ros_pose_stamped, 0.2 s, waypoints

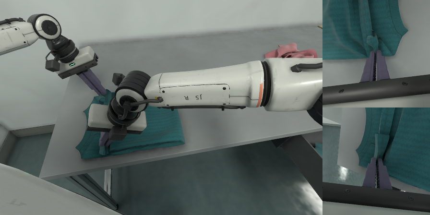R 308 270 192, -9 48 -87, 49 -74 -46, 4. L 486 398 200, 16 -26 -95, -49 82 -30, 4. Base. Head 20 49. Camera 143 27 621, 62 23 -75, 34 -94 0
right_pose: {position: {x: 0.3081, y: 0.2697, z: 0.1923}, orientation: {x: -0.933, y: -0.258, z: -0.022, w: 0.251}}
right_gripper: {position: 0.0044}
left_pose: {position: {x: 0.4858, y: 0.3982, z: 0.2000}, orientation: {x: -0.263, y: 0.952, z: -0.148, w: 0.041}}
left_gripper: {position: 0.0040}
base: {forward: 0.0000, left: 0.0000, turn_left: 0.000}
head: {pan: 0.351, tilt: 0.852}

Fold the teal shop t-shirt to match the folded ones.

right_pose: {position: {x: 0.3081, y: 0.2700, z: 0.1916}, orientation: {x: -0.933, y: -0.257, z: -0.021, w: 0.251}}
right_gripper: {position: 0.0000}
left_pose: {position: {x: 0.4824, y: 0.4061, z: 0.1983}, orientation: {x: -0.262, y: 0.949, z: -0.169, w: 0.047}}
left_gripper: {position: 0.0038}
base: {forward: 0.0001, left: -0.0001, turn_left: 0.000}
head: {pan: 0.350, tilt: 0.853}
